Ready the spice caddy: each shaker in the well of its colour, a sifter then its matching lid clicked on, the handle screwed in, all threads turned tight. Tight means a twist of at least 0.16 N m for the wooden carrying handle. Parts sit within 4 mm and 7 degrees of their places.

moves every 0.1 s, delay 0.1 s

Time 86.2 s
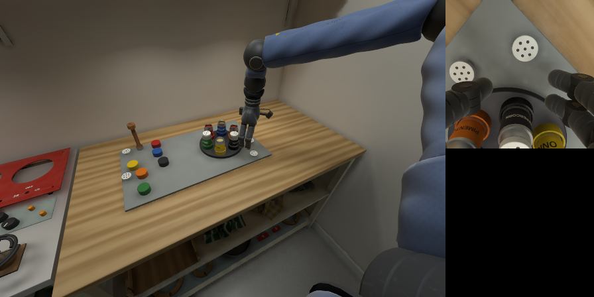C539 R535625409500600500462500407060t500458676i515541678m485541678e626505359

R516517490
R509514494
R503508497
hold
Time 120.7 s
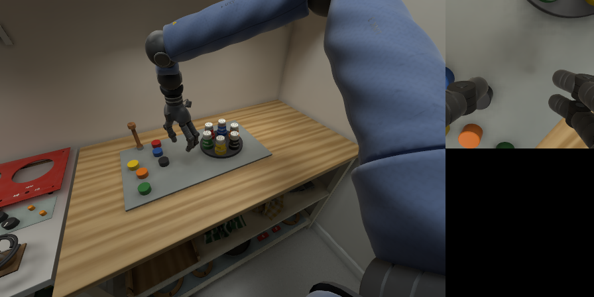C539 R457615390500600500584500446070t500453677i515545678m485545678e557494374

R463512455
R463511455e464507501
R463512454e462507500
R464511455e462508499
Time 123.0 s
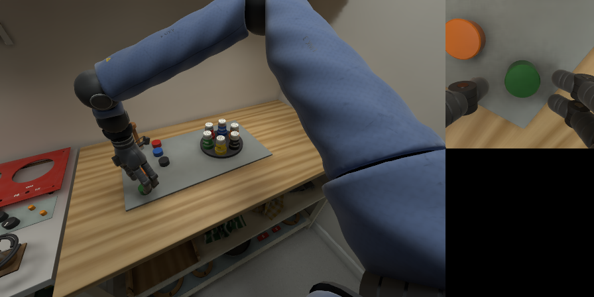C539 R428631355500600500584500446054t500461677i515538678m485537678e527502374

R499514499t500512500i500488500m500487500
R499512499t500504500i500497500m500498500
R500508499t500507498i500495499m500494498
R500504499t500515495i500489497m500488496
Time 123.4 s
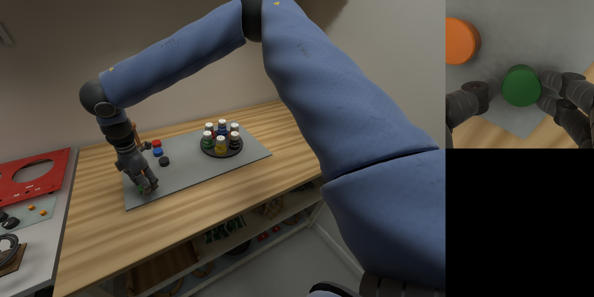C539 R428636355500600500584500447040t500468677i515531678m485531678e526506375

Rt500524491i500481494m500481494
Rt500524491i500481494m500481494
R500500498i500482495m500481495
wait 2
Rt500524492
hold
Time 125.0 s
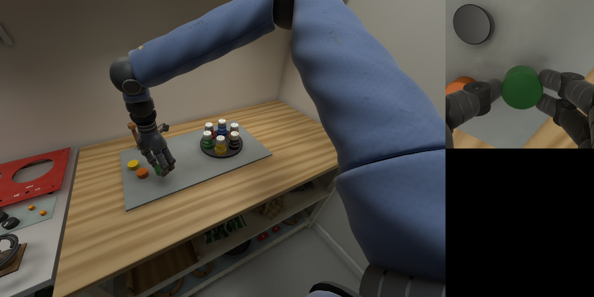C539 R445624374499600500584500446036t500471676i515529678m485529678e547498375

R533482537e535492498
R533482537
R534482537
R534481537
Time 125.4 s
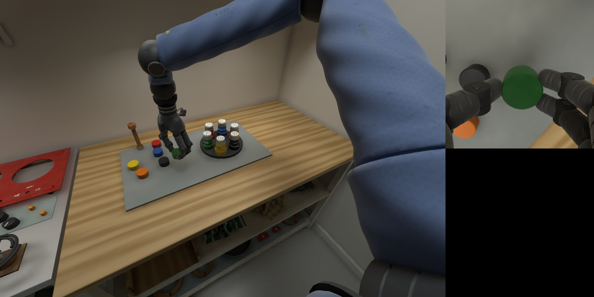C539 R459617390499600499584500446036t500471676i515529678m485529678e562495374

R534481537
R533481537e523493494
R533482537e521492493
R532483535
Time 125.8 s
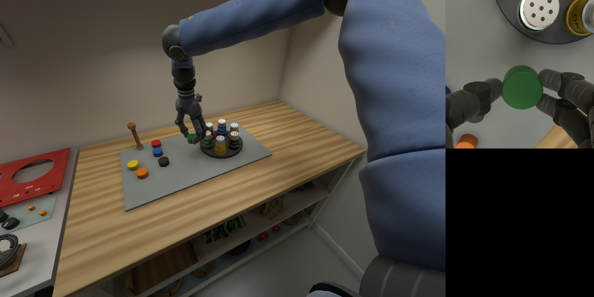C539 R474609406499600499584500447036t500471676i515529678m485529678e573491371

R529489532
R525496528
R515505517
R507510508
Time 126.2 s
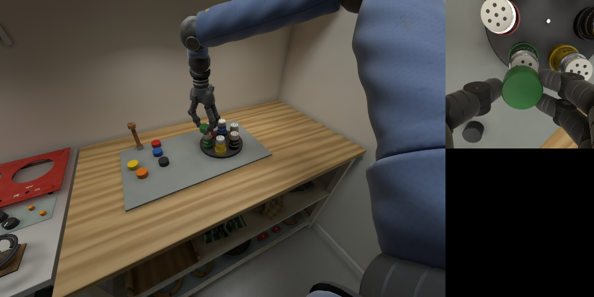C539 R484608418499600499584500446036t500471676i515529678m485529678e579492371

R501508500
hold
hold
hold
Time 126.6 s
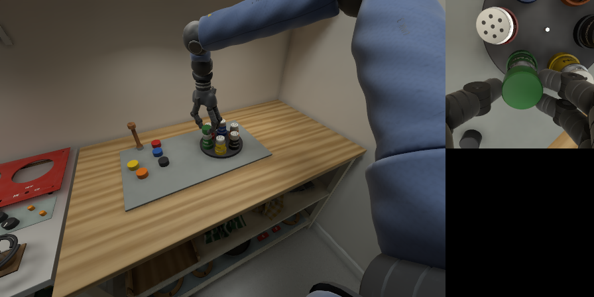C539 R484610418500600500584500446036t500471676i515529678m485529678e579493371

R500500499
R500503498
R500505498
R499506498
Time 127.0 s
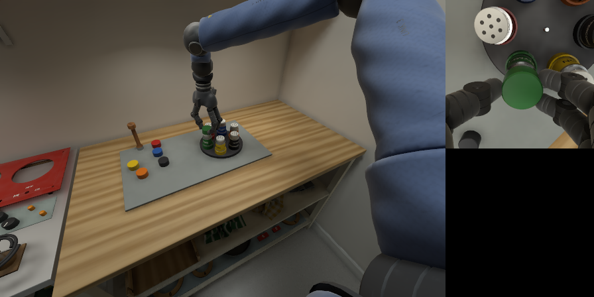C539 R485611418500600500584500446036t500471676i515529678m485529678e579494372

R499509499
R499511499
R500511499
R500509498
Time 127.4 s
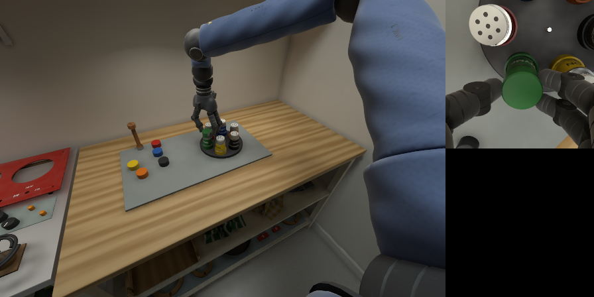C539 R485616418500600500584500446036t500471676i515529678m485529678e579496373

R500507498
R500508499e497504503
R500508499
R500507499
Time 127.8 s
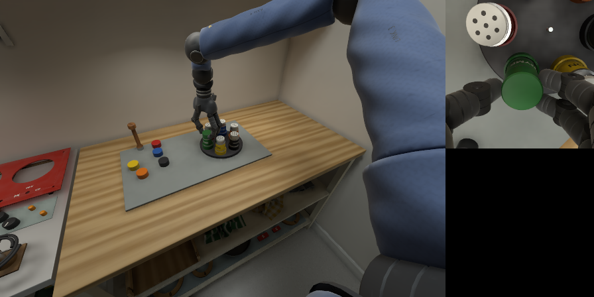C539 R484617419500600500584500446035t500471676i515529677m485529677e578496374

R500503499
R500500499
R500499499
hold
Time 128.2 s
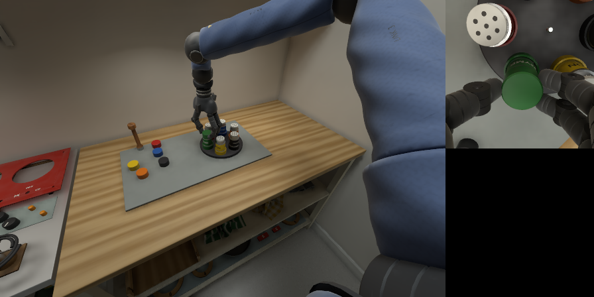C539 R485617418500600500584500446036t500471676i515529677m485529678e578496373

R500500498
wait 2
R500499499t500518494i500486496m500486496
R500498499t500506498i500495499m500495499
R500497499t500499500i500501500m500501500
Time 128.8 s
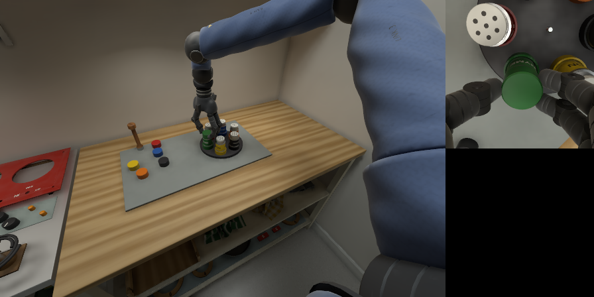C539 R485617418500600500584500446037t500470676i515530678m485529678e578496373

R499495498t500498500i500502500m500502500
R498487498t500497500i500503500m500503500
R495478497t500497500i500504500m500504500
R483478492500505500500t500487500i500512500m500513500
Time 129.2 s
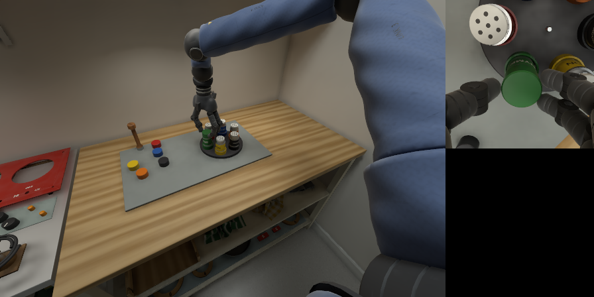C539 R484612418500600500584500446043t500467676i515533678m485532678e579494372

R468484486500511500500t500487500i500513500m500513500
R459496483500516499500
R456504482500519499500m500505500e465508507
R455509482500520500500t500498501e465511508
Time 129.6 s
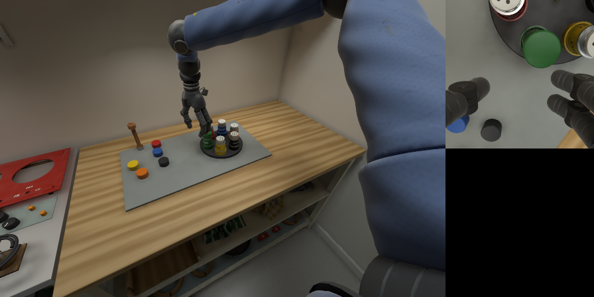C539 R467610411500600500569500427068t500454676i515545678m485545678e567494373

R456509482500519500500e466513508
R458509482500519500500e466515508
R457510481500519500500e465516507
R457510481500519500500e465517506
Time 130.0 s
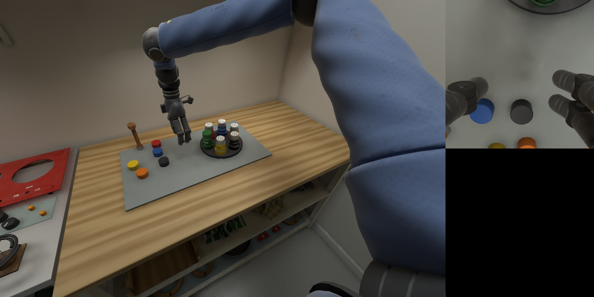C539 R449615404500600500546499411069t500453677i515545678m485545678e552499376

R456509481500519501500e463516504
R456510481501520500500e462514502
R456509482501520500500e458504496
R456510481500519500500e457503494
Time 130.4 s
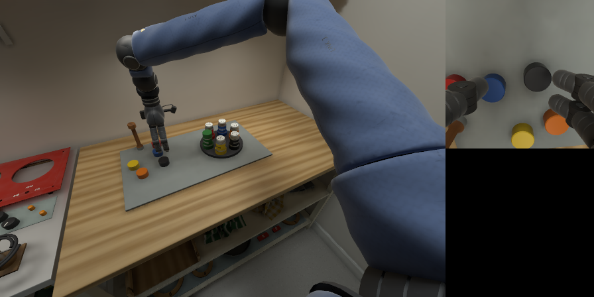C539 R433619397501600500522500402069t500453677i515545678m485545678e536503376

R457509482500519501500e461510496
R457510482500519501500
R458510483500519500500
R462511484500517500500
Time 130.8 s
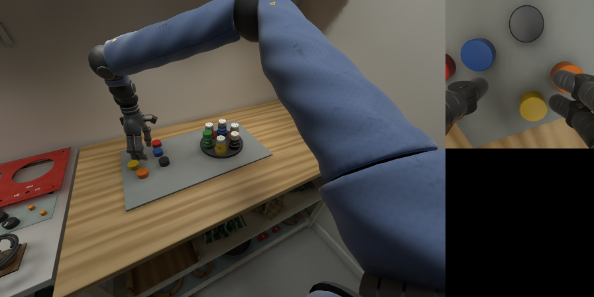C539 R416623391500600499494499400069t500453677i515545678m485545678e520507374

R468510486501515500500
R479510490501510501500
R486509493500505501500
R494506497
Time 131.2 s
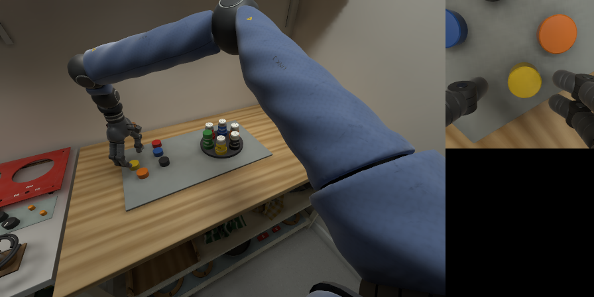C539 R406628387500600500479500402069t500453677i515545678m485545678e511513373

hold
hold
hold
R500504498t500509500i500492500m500492500
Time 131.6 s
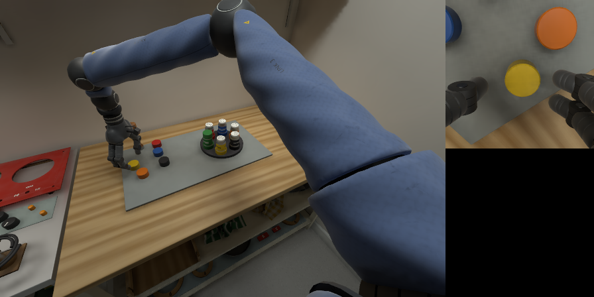C539 R406628386500600500479500402069t500453677i515545678m485545678e511514373

R500510498t500512500i500488500m500488500
R500515498t500512500i500488500m500488500
R500514499t500513500i500488500m500488500
R500510498t500501499i500498500m500498500e496507501
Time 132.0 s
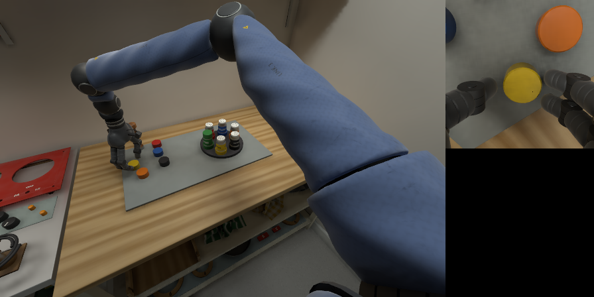C539 R406634386500600500479500402044t500466677i515533678m485533678e510517374

R500506498501500500500t500508498i500495499m500495499e496504500
Rt500515495i500489497m500488497e497503500
R499501499t500525492i500481495m500481495
Rt500524491i500481494m500481494
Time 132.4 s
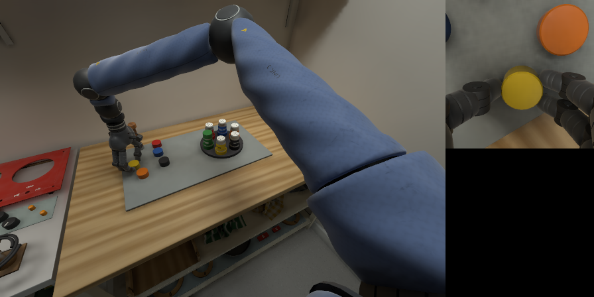C539 R406636386500600500479500402036t500471676i515530677m485530678e510518374

Rt500524491m500480494
hold
hold
R500489499
R503479500
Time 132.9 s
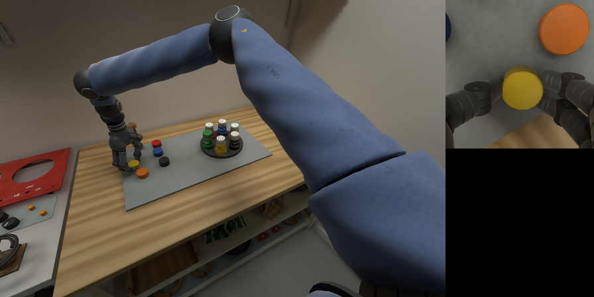C539 R406635386500600500479500402035t500471676i515530677m485529678e510517374

R516470503e516479499
R530467506e526465496
R543470509e537465498
R549477510e544477503
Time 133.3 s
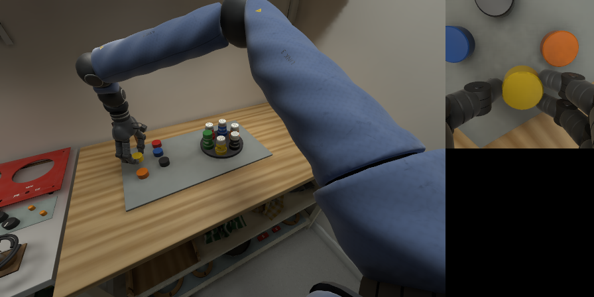C539 R420622389500600501479501402035t500471676i515530677m485529678e521504373

R552482511e548487506
R552484512e548489505
R552484512e548490503
R551482511e547490501
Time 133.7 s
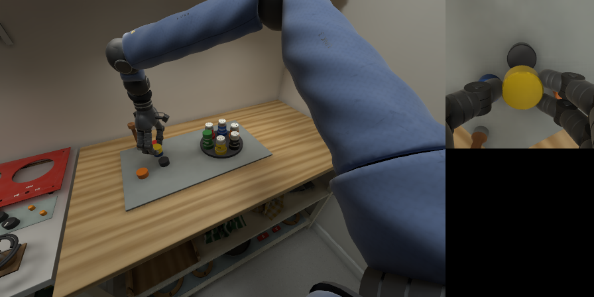C539 R438616394499600501479500402035t500471676i515530677m485529678e542498375

R551482510e546491499
R552483511e547491497
R552484512e546493496
R552487511e545495495
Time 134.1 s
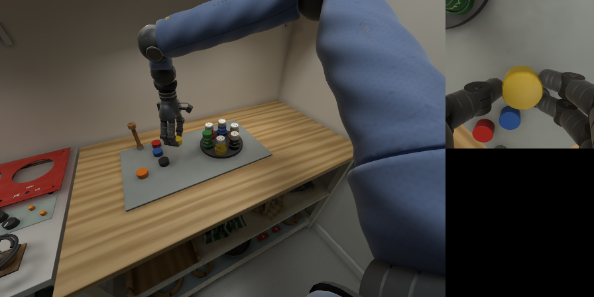C539 R460609399499600500479500402035t500471676i515530677m485529678e563494374

R552490511e545497494
R553494511e544500494
R554496512e545502493
R552497511e543503492
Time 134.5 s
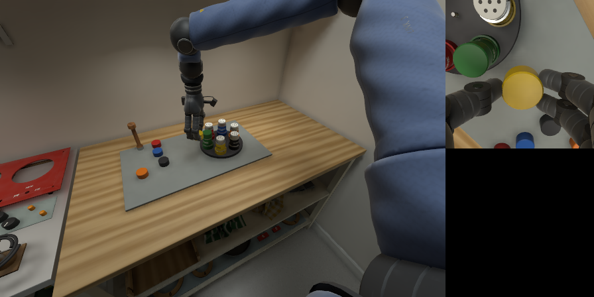C539 R485607405499600500479500402035t500471676i515530677m485529678e583493370

R547500509e537504493
R539502508
R527505506
R516508503
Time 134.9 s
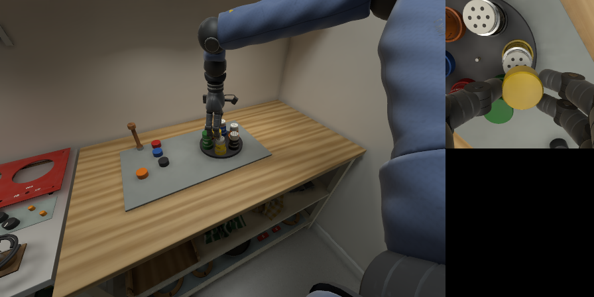C539 R499608409499600500479500402035t500471676i515530677m485529678e597495368

R506505500
hold
hold
hold
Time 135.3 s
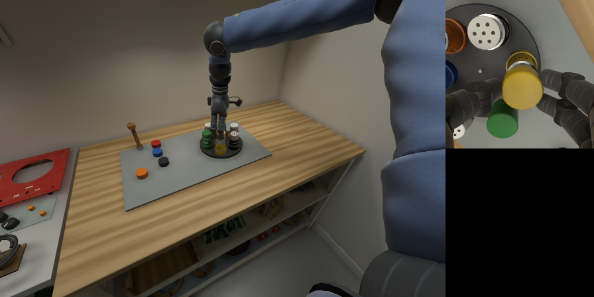C539 R501610409500600500479500402035t500471676i515530677m485529678e598495368

hold
R499501499
R499504499
R499506499
R499507498
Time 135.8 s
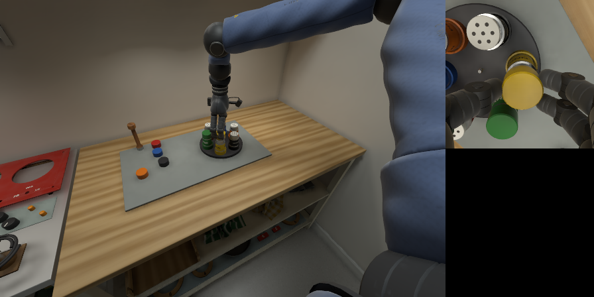C539 R501612409500600500479500402035t500471676i515530677m485529678e598496368

R499509498
R500511498
R500511499
R499509499
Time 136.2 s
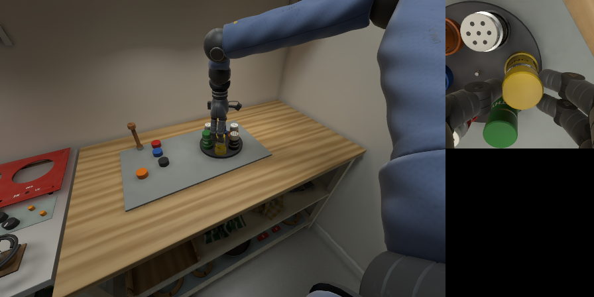C539 R501616409500600500479500402035t500471676i515530677m485529678e598499370

R499507499e498504502
R499509499
hold
R500507499
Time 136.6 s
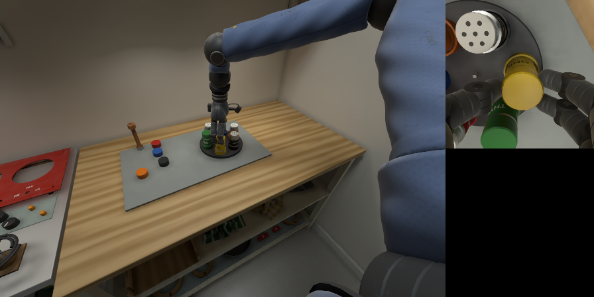C539 R500617410500600500479500402035t500472675i515529677m485529677e597499371

R500503499
R500500499
R500499499
hold
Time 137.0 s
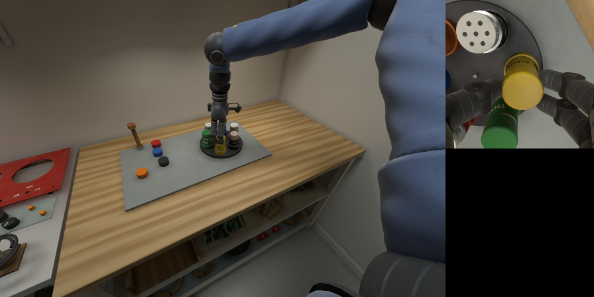C539 R501617409500600500479500402035t500472675i515530677m485529677e597499370

hold
Rt500512497i500490498m500490498
R499498499t500501500i500499500m500499500
R499497499t500499500i500501500m500501500
R499495499t500498500i500503500m500502500
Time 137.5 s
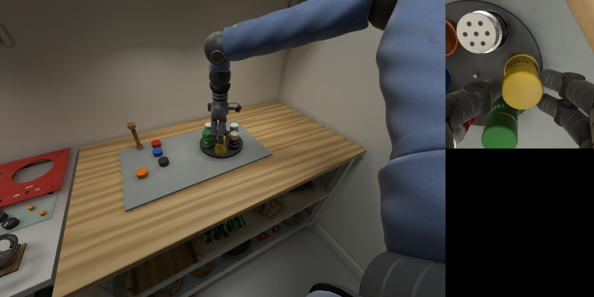C539 R501616409500600500479500402038t500470676i515531677m485531678e597499370

R499487498t500497500i500503500m500503500
R495478498t500491500i500508500m500508500
R480474498500501500500t500484500i500514500m500514500
R464477499500502499500t500487500i500511500m500512500e467488504
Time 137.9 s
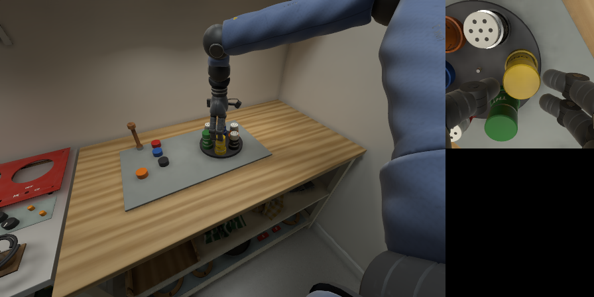C539 R497609409499600500478500402054t500461676i515538677m485538678e595495369

R451487499500503499500e455492508
R444497499500504500500e450499511
R444507498500504500500m500501500
R445511498501503500500
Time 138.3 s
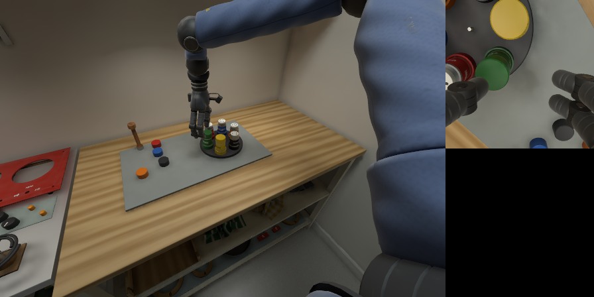C539 R476607409500600500474500404069t500454676i515545677m485545678e575493372

R446515498501503500500
R447517498500504501500e451515510
R447518498500504501500
R447519498501504501500
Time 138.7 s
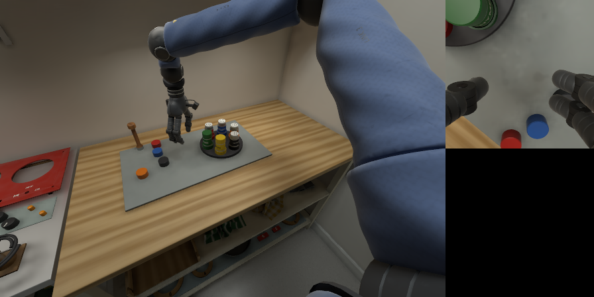C539 R452616408501600499468500405069t500454676i515545677m485545678e554499376

R447519498501503501500
R448519498501503501500
R453518498501503500500e454518500
R462516498501503500500e461516499
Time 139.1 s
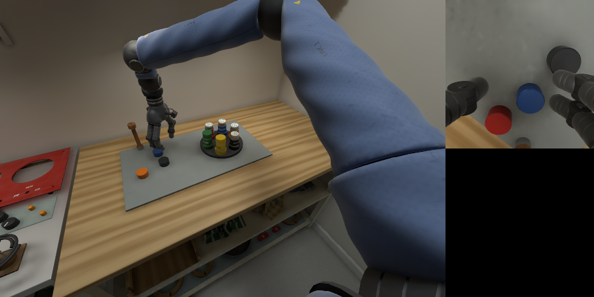C539 R434623408501600500464500407069t500454676i515545677m485545678e534506377

R474514498e474514500
R485512499501501501500e486513502
R495507499e495509502
R499502499e498505501
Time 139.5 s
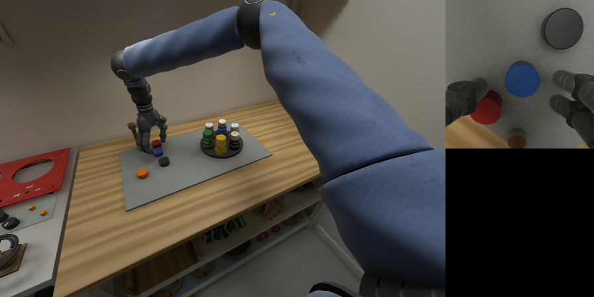C539 R426629408500600500462500407069t500454676i515545677m485545678e526510377

hold
R499498499
R499500499t500504500i500496500m500496500
R499505499t500512500i500488500m500488500
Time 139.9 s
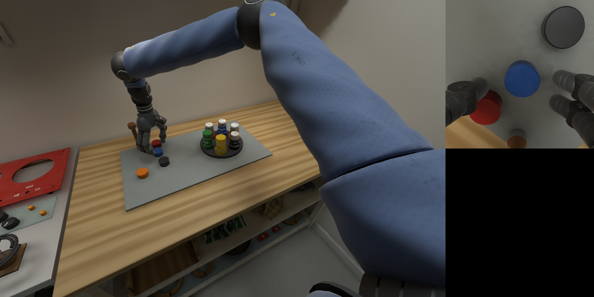C539 R426628408500600500462500407068t500454676i515545677m485545678e526510377

R499510499
R499513499t500512500i500489500m500488500
R500513499t500511500i500489500m500488500
R500510498t500503500i500498500m500498500
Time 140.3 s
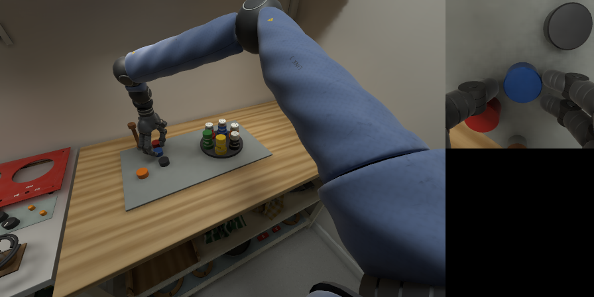C539 R426634408500600500462500407040t500468676i515531678m485531678e526513378

R500506498t500510497i500493498m500492498
Rt500518493i500486496m500486495
R500502499t500524491i500482495m500482494
hold
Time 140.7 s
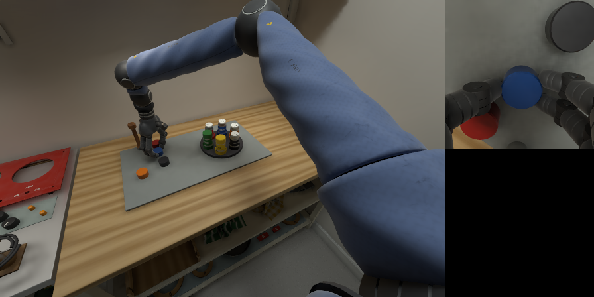C539 R426635408500600500462500407036t500471675i515529677m485529677e526515378

Rt500523492i500482495m500482495
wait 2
R504493500500500500500
R510484503
R522477510500498500500
R533475515500496500500e526483499
